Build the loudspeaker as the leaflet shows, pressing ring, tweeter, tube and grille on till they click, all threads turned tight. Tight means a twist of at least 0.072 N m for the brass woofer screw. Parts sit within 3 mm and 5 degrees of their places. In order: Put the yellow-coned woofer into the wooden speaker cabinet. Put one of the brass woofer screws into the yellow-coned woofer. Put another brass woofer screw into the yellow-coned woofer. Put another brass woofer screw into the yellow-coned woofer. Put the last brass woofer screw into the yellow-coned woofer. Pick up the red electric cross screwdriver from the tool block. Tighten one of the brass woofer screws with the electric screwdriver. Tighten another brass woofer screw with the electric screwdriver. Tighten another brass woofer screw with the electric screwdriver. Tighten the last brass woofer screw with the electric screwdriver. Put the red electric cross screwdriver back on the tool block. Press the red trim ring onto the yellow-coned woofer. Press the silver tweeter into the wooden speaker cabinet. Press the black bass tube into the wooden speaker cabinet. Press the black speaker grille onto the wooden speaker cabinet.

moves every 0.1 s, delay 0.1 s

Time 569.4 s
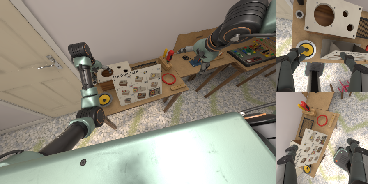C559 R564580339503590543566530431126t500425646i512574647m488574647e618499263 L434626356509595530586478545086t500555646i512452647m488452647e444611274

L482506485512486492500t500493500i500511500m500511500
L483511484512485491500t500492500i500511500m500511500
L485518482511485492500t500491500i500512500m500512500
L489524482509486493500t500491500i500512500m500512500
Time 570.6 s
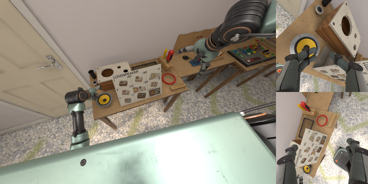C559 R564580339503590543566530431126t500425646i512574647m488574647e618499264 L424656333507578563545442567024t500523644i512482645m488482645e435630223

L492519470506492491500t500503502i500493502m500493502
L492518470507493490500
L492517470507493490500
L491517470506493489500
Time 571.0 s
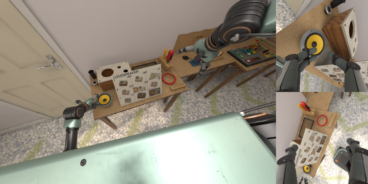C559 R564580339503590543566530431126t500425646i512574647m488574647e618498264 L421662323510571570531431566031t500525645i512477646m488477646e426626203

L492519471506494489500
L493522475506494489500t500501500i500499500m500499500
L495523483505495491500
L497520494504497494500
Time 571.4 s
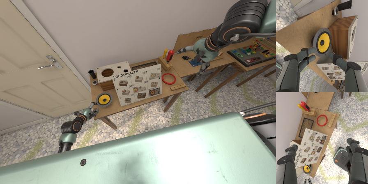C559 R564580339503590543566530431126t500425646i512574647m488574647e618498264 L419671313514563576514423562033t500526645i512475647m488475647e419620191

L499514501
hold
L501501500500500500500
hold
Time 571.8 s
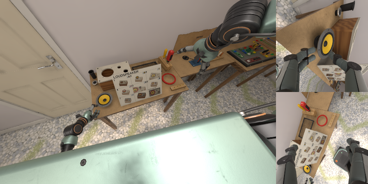C559 R564580339503590543566530431126t500425646i512574647m488574647e617498264 L418675313515562577512421560034t500526645i512475647m488475647e420620191

hold
hold
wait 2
L500498499
hold
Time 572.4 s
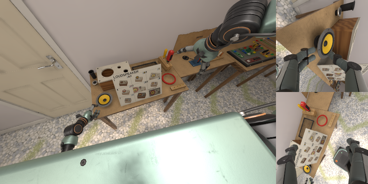C559 R564580339503590543566530431126t500425646i512574647m488574647e617498264 L418675314515562577512421560034t500526645i512475647m488475647e420621192

hold
L500500499
L501505503
L503511508
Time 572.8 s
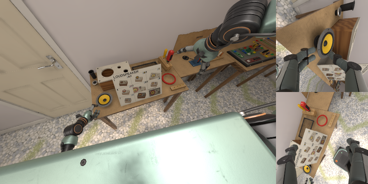C559 R564580339503590543566530431126t500425646i512574647m488574647e617498264 L419676314515562577512421560034t500526645i512475647m488475647e421621192

L504514512
L504514513
L503513513
L502511511
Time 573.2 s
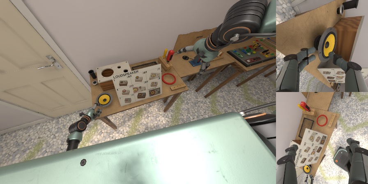C559 R564580339503590543566530431126t500425646i512574647m488574647e617498264 L420682320515561577512421560034t500526645i512475647m488475647e426625199

L502509510
L501507509
L501504505
hold
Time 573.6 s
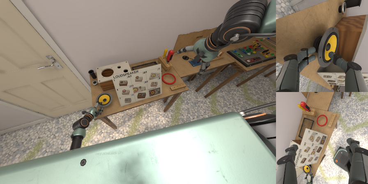C559 R564580339503590543566530431126t500425646i512574647m488574647e617498264 L421685324515561577511421560034t500526645i512475647m488475647e428627204

hold
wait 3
Lt500496500i500504500m500504500
Lt500495500i500505500m500505500
Li500505500m500505500
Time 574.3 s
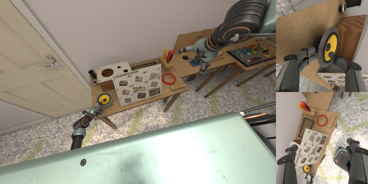C559 R564580339503590543566530431126t500425646i512574647m488574647e617498264 L421685324515562577512421560028t500523645i512478647m488478647e428627204

Lt500495500i500505500m500505500
Lt500495500i500505500m500505500
Li500505500m500505500
Lt500495500i500505500m500505500
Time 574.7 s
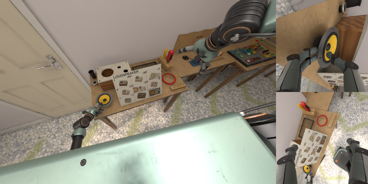C559 R564580339503590543566530431126t500425646i512574647m488574647e617498264 L421685324515562577512421560017t500518645i512483647m488483647e428627204

Lt500496500i500505500m500505500
Lt500495500i500505500m500505500
Lt500495500i500505500m500505500
Lt500495500i500501500m500501500
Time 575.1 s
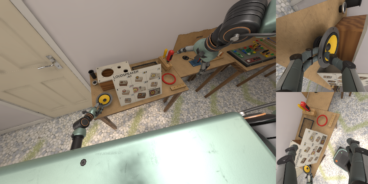C559 R564580339503590543566530431126t500425646i512574647m488574647e617498264 L421685324515562577512421561009t500514645i512487647m488487647e428627204

Lt500488494i500511495m500511495
Lt500475485i500521489m500521489
Lt500467476i500530483m500530483
L500498499t500469479
L500494501498500500500
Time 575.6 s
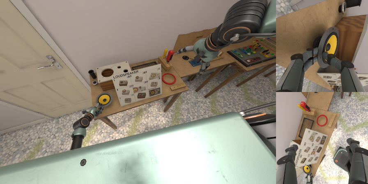C559 R564580339503590543566530431126t500425646i512574647m488574647e617498264 L421685324515561578511421560001t500508643i512489646m488489646e429627204

L501488504497500501500t500472481i500530483m500529483
L501483507496500501500
L501482508496500501500t500474483m500530483
L501482508495500501500
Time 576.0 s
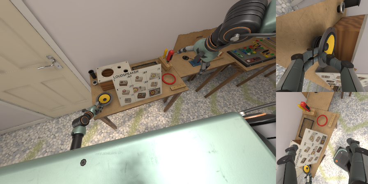C559 R564580339503590543566530431126t500425646i512574647m488574647e617498264 L421679327514565575512424564000t500505641i512491646m488491646e429627206

L502481508495500501500
L502478510495500501500
L502476510495500501500t500473481i500524485m500525485
L502473512495500501500
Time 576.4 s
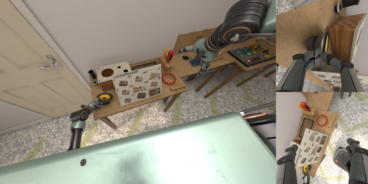C559 R564580339503590543566530431126t500425646i512574647m488574647e618498264 L422674330513570570513429569000t500507642i512493646m488493646e430628211

L502468513496500501500
L503465514498500500500t500471480i500524486m500523487
L503461515500501500500
L503458515500504500500
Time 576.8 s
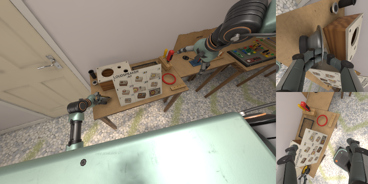C559 R564580339503590543566530431126t500425646i512574647m488574647e618498264 L423662336513574566514433573000t500508643i512493645m488494645e430629221

L501456515501506500500
L500462512501505500500
L500474507501503500500
L501486502
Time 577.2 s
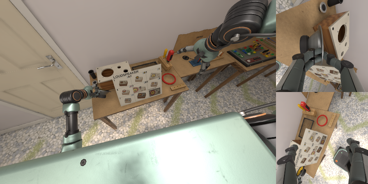C559 R564580339503590543566530431126t500425646i512574647m488574647e618499263 L424647342517575564519433572000t500508643i512493645m488494645e426628230

L500493500501501500500
L500497498
Lt500470478i500523487m500522488
L500496498
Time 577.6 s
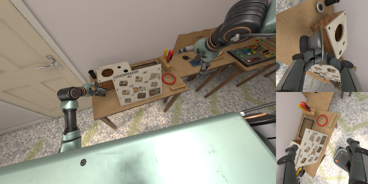C559 R564580339503590543566530431126t500425646i512574647m488574647e618499263 L424645342518575564520433572000t500508643i512493645m488494645e426628231

R501494498e499494501 L500492498e500495500
R501487498e499487501 L500485498e500488500
R501478498e498479500 L500476498e499481501
R500473497e496474498 L500471498e499478502
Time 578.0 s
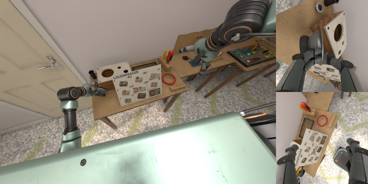C559 R564579339504590543566530431126t500425646i512574647m488574647e618497263 L424645342518575564520433572000t500508643i512493645m488494645e426627231

R500472497e496472498 L500470498e499477502
R500475498e497475500 L500473498e499477501
R501478499e498477501 L500475498e499478500
R501479498e499478501 L500476498e499479500
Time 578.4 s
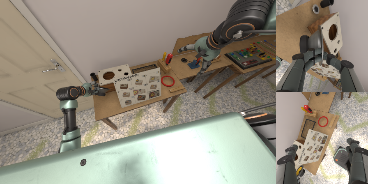C559 R564578339503590543566530431126t500425646i512574647m488574647e617496262 L424643342518574564519433572000t500508643i512493645m488494645e426627231

R501481498e500480503 L500478498e500479500
R500487498e503485506 L500485498e501481498
hold
Lm500521489
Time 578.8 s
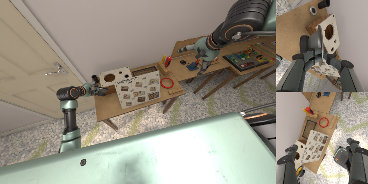C559 R564580339503590543566530431126t500425646i512574647m488574647e618499264 L424645342518574564520433572000t500508643i512493645m488494645e426628231

R501499497
L500495498
hold
B502499501
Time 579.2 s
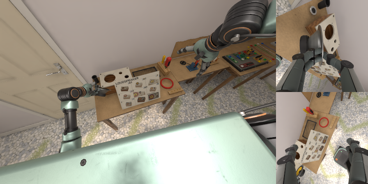C559 R564580339503590543566530431126t500425646i512574647m488574647e618499263 L424645342518574564520433572000t500508643i512493645m488494645e426628230

B511496505
B525491511
B539486516
Lt500469477 B549482520
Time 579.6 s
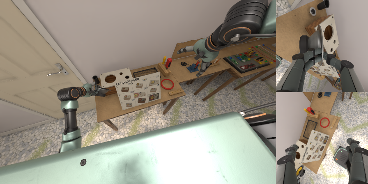C559 R565579340504590544566531432126t500425646i512574647m488574647e618499267 L424644344518574565519433571000t500508643i512493645m488494645e426628235

B554481522
R501501505 B555481523
B549483521
B538486517
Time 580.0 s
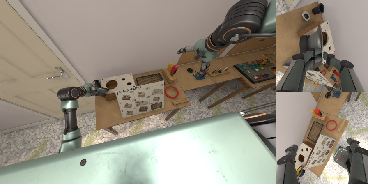C560 R564580339503590543566530431126t500425646i512574647m488574647e617498265 L424645342518575564520434572000t500507643i512493645m488494645e426628231

B525491511
hold
hold
hold
